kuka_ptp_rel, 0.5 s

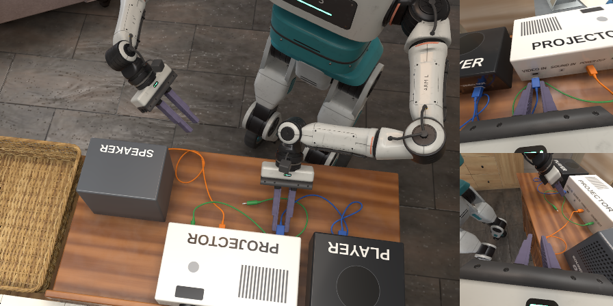R joints 52 54 -53 92 -69 75 -67, 471 -164 103, -4 72 -70, 100 5 0, 23. L joints 80 29 -106 104 -148 87 112, 568 183 37, 64 31 -70, 44 -90 0, 20. Torso joints 346. Base. Camera 962 290 1258, -37 -24 -90, -54 84 -1

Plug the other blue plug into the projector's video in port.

L: PTP_REL {A1 0.12, A2 0.42, A3 0.20, A4 -1.60, A5 -0.45, A6 -1.63, A7 -0.98}
L: GRIP(0.0)
